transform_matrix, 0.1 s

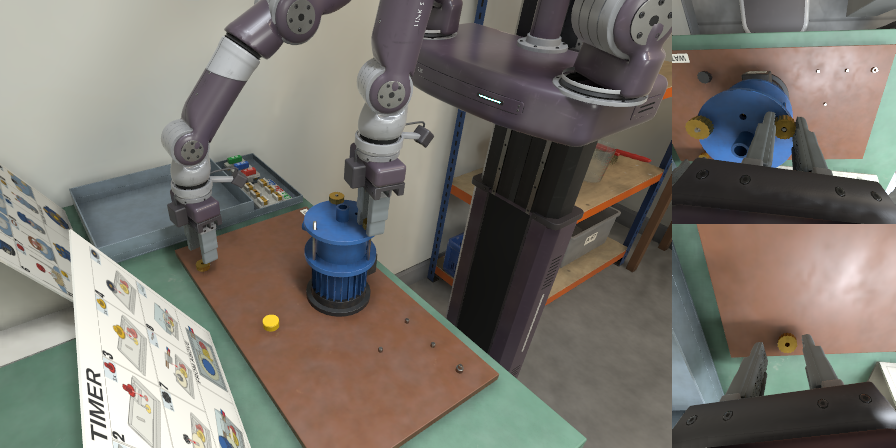R 568 -198 61, 0 -1 -100, -15 99 0, 44. L 365 55 200, 0 -1 -100, 20 98 -1, 24. Base. Camera 783 547 639, -48 -67 -57, -83 56 3
right matrix: -0.989 -0.148 -0.005 0.568 -0.148 0.989 -0.006 -0.198 0.006 -0.005 -1.000 0.061; gripper: 0.044
left matrix: -0.980 0.198 0.005 0.365 0.198 0.980 -0.006 0.055 -0.006 -0.005 -1.000 0.200; gripper: 0.024
base: 0.000 0.000 0.000

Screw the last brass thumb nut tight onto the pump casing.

right matrix: -0.989 -0.148 -0.005 0.567 -0.148 0.989 -0.005 -0.198 0.005 -0.005 -1.000 0.061
left matrix: -0.770 0.639 0.002 0.364 0.639 0.770 -0.004 0.055 -0.004 -0.001 -1.000 0.200; gripper: 0.000
